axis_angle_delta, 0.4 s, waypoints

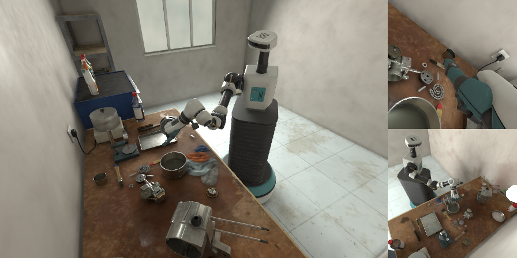R 650 -380 207, -4 -15 -99, 53 -84 11, 0, tips 66 95 80, 23 47 58, 5 46 56, -12 46 59, -25 45 79. Camera 1298 -12 786, -77 -29 -56, -33 94 -4

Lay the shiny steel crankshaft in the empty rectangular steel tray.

position: -4.6 -7.7 -2.6; rotation: -0.03 0.24 -0.97 20.1; thumb: -0.1 0.1 0.0; index: 0.0 0.1 -0.1; middle: 0.0 0.1 -0.2; ring: 0.0 0.1 -0.2; little: -0.4 0.0 -0.6
